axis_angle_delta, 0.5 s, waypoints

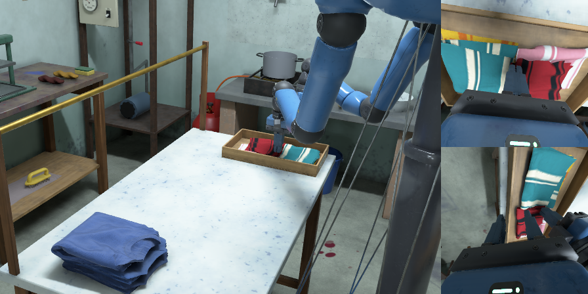R 516 -165 106, -5 29 -95, -69 68 24, 41. L 479 -39 43, 1 -1 -100, 91 42 0, 2. Base. Camera -674 1221 759, 70 -59 -39, -63 -77 5

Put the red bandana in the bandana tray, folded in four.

right position: 0.0 0.0 0.0
left position: -0.3 -0.3 -0.4; rotation: 0.00 0.03 1.00 0.5; gripper: 2.2
base: 0.0 0.0 0.0
